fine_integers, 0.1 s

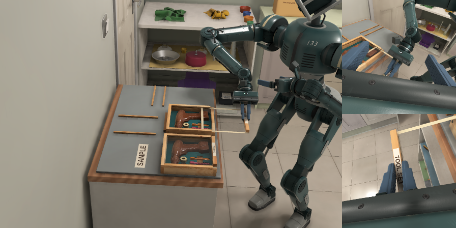R 438 -3 61, 53 59 -61, 73 -68 -2, 13. L 433 97 283, -14 -96 -25, -98 17 -10, 110. Base. Camera 1752 1008 1032, -56 -65 -51, -77 64 3
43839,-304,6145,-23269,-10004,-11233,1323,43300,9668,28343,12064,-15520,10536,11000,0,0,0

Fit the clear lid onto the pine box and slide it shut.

46811,-3111,6167,-23287,-9994,-11366,648,43293,9666,28336,12066,-15522,10534,11000,14,-4,-1
